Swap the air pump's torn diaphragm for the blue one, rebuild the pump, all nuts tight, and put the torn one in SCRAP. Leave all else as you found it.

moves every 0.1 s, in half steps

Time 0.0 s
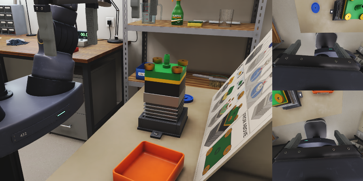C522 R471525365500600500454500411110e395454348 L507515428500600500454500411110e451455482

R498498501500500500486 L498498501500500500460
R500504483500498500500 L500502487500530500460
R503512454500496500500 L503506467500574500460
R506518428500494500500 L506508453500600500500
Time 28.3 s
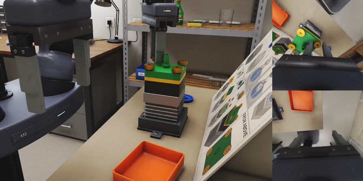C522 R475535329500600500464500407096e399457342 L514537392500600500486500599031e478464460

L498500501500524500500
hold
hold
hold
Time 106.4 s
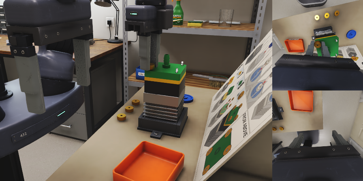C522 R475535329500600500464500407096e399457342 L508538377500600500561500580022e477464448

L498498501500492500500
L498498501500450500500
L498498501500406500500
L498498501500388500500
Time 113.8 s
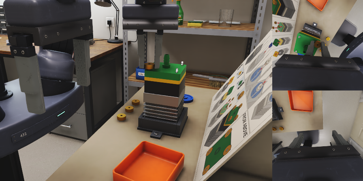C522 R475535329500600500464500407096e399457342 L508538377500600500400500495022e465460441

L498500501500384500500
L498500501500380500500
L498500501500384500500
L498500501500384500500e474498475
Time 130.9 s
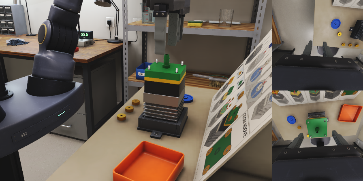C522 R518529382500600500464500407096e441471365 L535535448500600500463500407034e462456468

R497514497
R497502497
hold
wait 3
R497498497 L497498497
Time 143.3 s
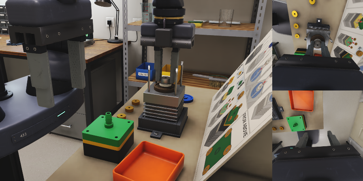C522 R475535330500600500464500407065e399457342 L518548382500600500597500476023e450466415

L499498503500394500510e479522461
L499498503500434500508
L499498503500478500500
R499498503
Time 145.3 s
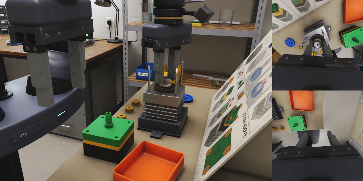C522 R475535330500600500464500407065e400457342 L518548382500600500416500446031e463462432

L499498503500616500500
L498498501500618500500e522502520
L498500501500616500500
L499500503500614500500
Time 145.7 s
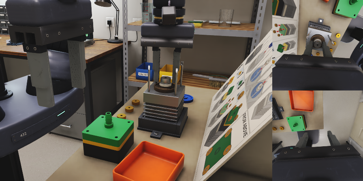C522 R475535330500600500464500407065e400456342 L518548382500600500405500532031e469462437

L499498503500618500500
L498498501500620500500
L498498501500616500500e518508515
L499498503500616500500
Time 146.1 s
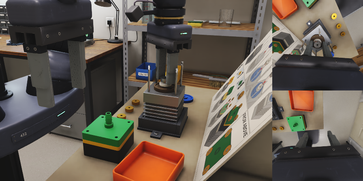C522 R475535330500600500464500407065e400457342 L518547382500600500466500594031e473463441

L498500501500618500500
L498500501500618500500
L499500503500610500469
L499498503498568501500
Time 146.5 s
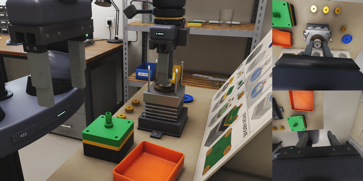C522 R475535330500600500464500407065e399457342 L518548382500600500546500589031e478465445

L498498501498524501500
L498498501500504500500
hold
hold
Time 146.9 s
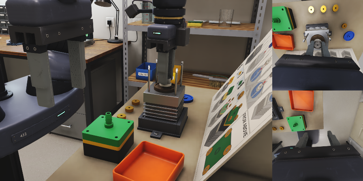C522 R475535330500600500464500407065e399457342 L518547382500600500550500587022e479466446

L499498503500490500500
L499498503500450500500
L499498503500406500500e481490482
L499498503500386500500
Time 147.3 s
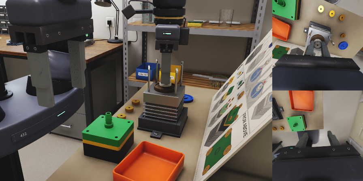C522 R475535330500600500464500407065e399457342 L518547382500600500504500600022e476465444

L499498503500382500500
L499498503500382500500
L499498503500382500500
L499498503500382500500
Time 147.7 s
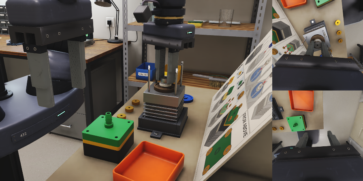C522 R475535330500600500464500407065e400456342 L518547382500600499424500565022e472463440

L499498503500382500500e475496473
L499498503500384500500
L499498504500382500500
L498498505501384502500
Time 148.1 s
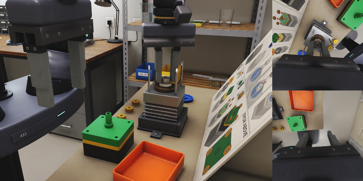C522 R475535330500600500464500407065e400457342 L518547382500600499402500481022e467462435

L497498503501384502500
L498498501500382500500
L499498503500382500500e472504465
L499498503500382500500
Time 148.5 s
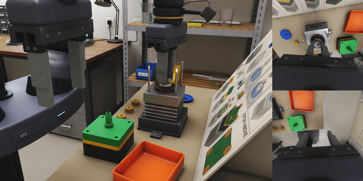C522 R475535330500600500464500407065e400457342 L518547382500600499453500412021e461462430

L499498503501380502500
L499498503501382502500
L499498503500382500500
L499498503500380500500
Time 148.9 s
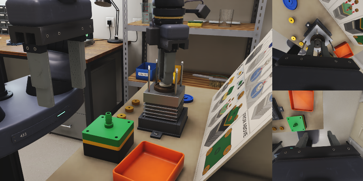C522 R475535330500600500464500407065e400457342 L518547382500600500529500404021e456463423

L499498504500380500500e474514458
L499498504500384500500
L499498504502384499500
L499498504502382499500
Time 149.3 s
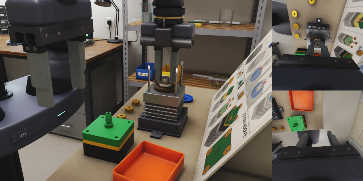C522 R475535330500600500464500407065e399456342 L518547382500600500597500474021e450466415

L499498504500392500510
L498498505500432500500
L498498505500478500500
L499500503
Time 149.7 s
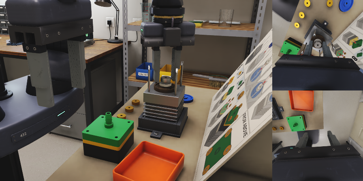C522 R475535330500600500464500407065e400456342 L518547382500600500599500515031e447468411

hold
L499500503502500499500
L499498503
hold
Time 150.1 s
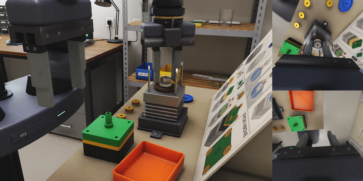C522 R475535330500600500464500407065e400457342 L518547382500600500599499516031e447469411

hold
L499500503500550500500
L499500503500600500500e520486527
L499498503500616500500
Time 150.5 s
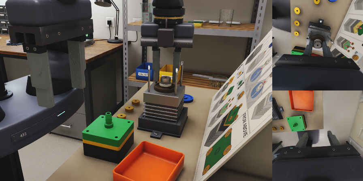C522 R475535330500600500464500407065e400457342 L518547382500600500595500468031e449467414

L498498501500616500500
L499498503500618500500
L499498503500618500500
L498498501500616500500e525492527
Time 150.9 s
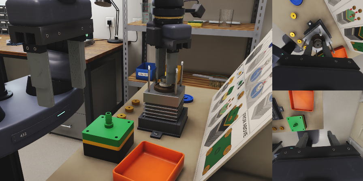C522 R475535330500600500464500407065e400457342 L518547382500600500534500406031e455463422

L500498500500618500500
L499500503500616500500
L499500503500618500500
L499498503500620500500
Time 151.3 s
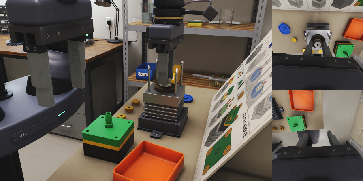C522 R475535330500600500464500407065e400457342 L518547382500600500448500415031e461462429

L498498501500618500500
L499498503500616500500e522502520
L499498503500618500500
L498498501500618500500
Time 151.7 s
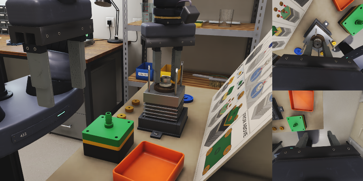C522 R475535330500600500464500407065e400457342 L518547382500600500401500488031e466462434

L498498501500618500500
L499500503500618500500
L499500503499616498500
L498498501499616498500e518504515
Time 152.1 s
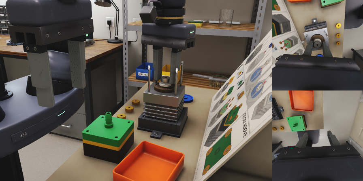C522 R475535330500600500464500407065e399457342 L518547382500600500429500570031e471463440

L498498501500616500500
L498500501500618500500
L499500503500618500500
L499498503500618500500
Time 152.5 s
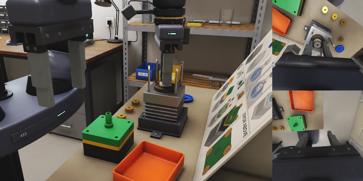C522 R475535330500600500464500407065e400457342 L518547382500600500511500599031e476464444

L498498501500610500469
L498498501500566500500
hold
hold
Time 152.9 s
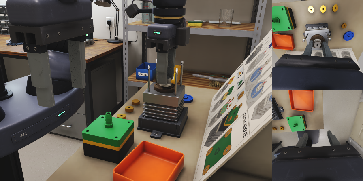C522 R475535330500600500464500407065e400457342 L518547382500600500550500587025e479466446

hold
hold
L499500503500492500500
L499500503500450500500e487494488
